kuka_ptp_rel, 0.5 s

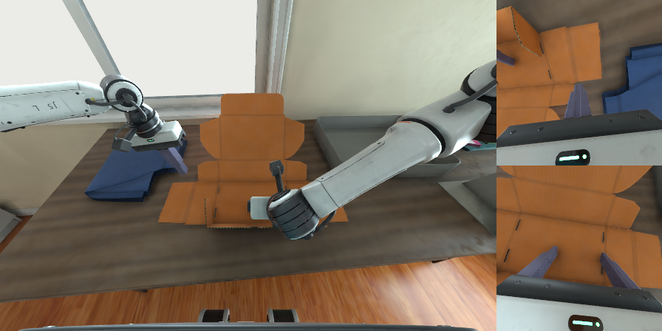R joints 102 18 -123 129 -132 76 -57, 414 -70 819, 55 0 -83, 0 -100 0, 108. L joints 103 48 -107 97 -79 71 -134, 503 211 879, 8 -17 -98, 1 99 -17, 0. Torso joints 308. Base. Head 0 47. Camera 147 0 1277, 68 0 -73, 0 -100 0

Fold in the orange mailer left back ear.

R: PTP_REL {A1 -0.17, A2 -0.07, A3 -0.12, A4 -0.06, A5 -0.22, A6 0.01, A7 0.12}
L: PTP_REL {A1 -4.32, A2 -9.43, A3 0.28, A4 -22.41, A5 2.58, A6 0.06, A7 -13.29}
L: GRIP(0.1)
SET_torso({t1 1.3})
